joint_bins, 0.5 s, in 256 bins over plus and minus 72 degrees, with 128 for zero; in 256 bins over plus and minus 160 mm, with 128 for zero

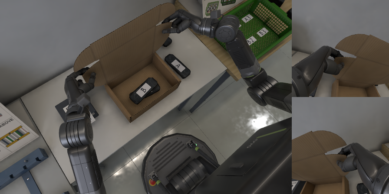R joints 19 23 -5 113 44 -57 54, 538 -157 214, 32 81 -49, 94 -32 9, 0, tips 16 42 122, 24 54 123, 6 54 124, -9 40 58, -21 40 53. L joints 20 32 -11 112 46 -50 62, 539 162 214, 32 -81 -49, -94 -32 -9, 0, tips 19 -44 121, 26 -55 124, 7 -56 124, -10 -43 56, -22 -42 51. Torso joints 308. Base. Camera 212 226 812, 24 -25 -94, -62 -79 5

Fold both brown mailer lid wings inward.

122 114 127 141 91 120 147 0 128 128 128 128 128 128 128 128 128 127 129 128 128 128 128 121 114 130 141 90 114 149 0 128 128 128 128 128 128 128 128 128 128 128 128 128 128 128 128 128 128 128
